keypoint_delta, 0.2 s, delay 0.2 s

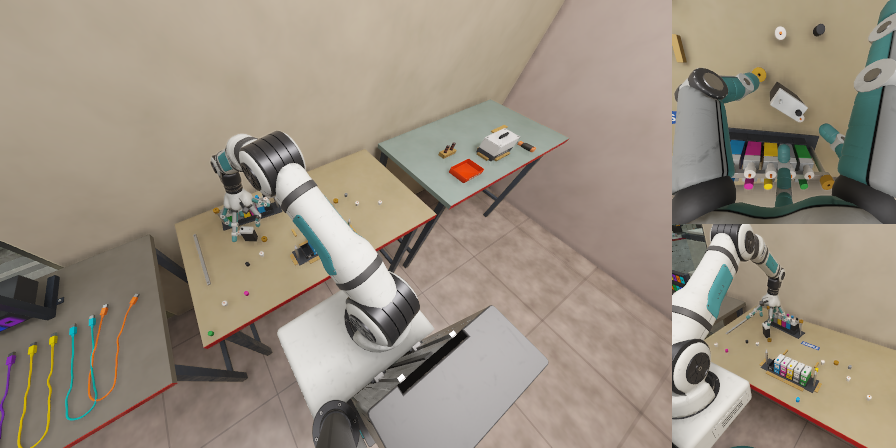R -365 739 536, 0 97 -23, -94 8 32, 94, tips 0 -55 146, 112 -36 130, 32 44 146, -32 44 146, -111 -36 131. Base. Camera 861, 0 82 58, 100 0 0

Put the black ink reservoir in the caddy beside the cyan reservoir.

R492503502503500499494499500t500499500i500500500m500500500r500500500l497499497 B500500500
